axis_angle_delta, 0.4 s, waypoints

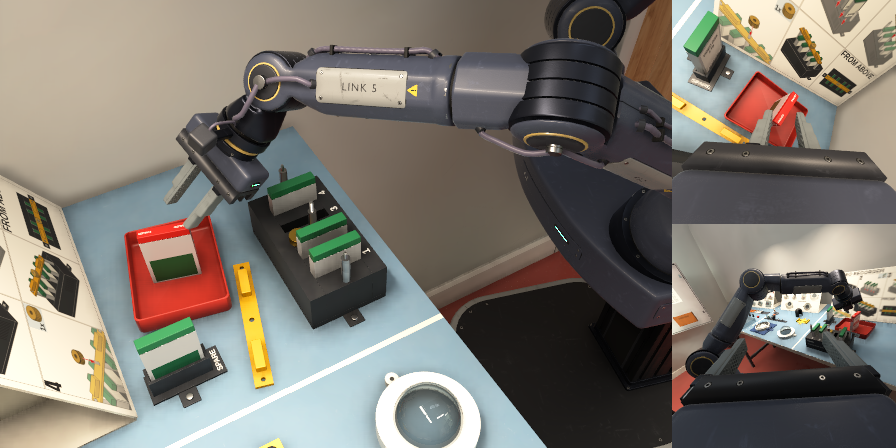R 223 -141 1185, 55 82 -15, 81 -57 -13, 110. L 734 26 994, 66 1 -76, 46 -80 39, 33. Camera 653 658 1603, -13 -67 -73, -97 22 -3

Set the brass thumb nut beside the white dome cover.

right position: 0.0 0.0 0.0; rotation: -0.34 -0.93 -0.14 0.1
left position: -3.2 0.6 0.8; rotation: -0.56 0.35 0.75 25.9
